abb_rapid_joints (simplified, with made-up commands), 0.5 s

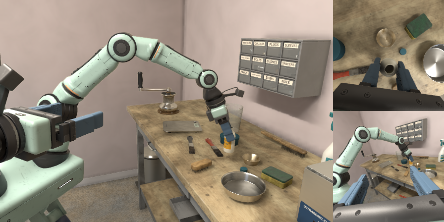R joints 17 4 5 113 64 88 54, 296 -92 317, 1 100 -7, 100 -1 -3, 94. L joints -1 29 -32 76 9 38 162, 495 434 113, 41 11 -91, 26 -97 0, 38. Torso joints 273. Camera 642 -425 467, -40 86 -30, 91 42 0
T_ROB_R: MoveAbsJ [16.6,3.9,4.8,112.8,63.8,87.9,54.2], v10, fine, tool0;
T_ROB_R: g_MoveTo 94.0;
T_ROB_L: MoveAbsJ [-0.7,28.7,-31.6,75.7,8.9,38.1,162.3], v10, fine, tool0;
T_ROB_L: g_MoveTo 37.7;
Set_torso [273.5];

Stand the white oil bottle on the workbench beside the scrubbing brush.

T_ROB_L: MoveAbsJ [-20.5,13.6,-47.4,104.2,1.8,25.4,166.4], v300, fine, tool0;
T_ROB_L: g_MoveTo 33.5;
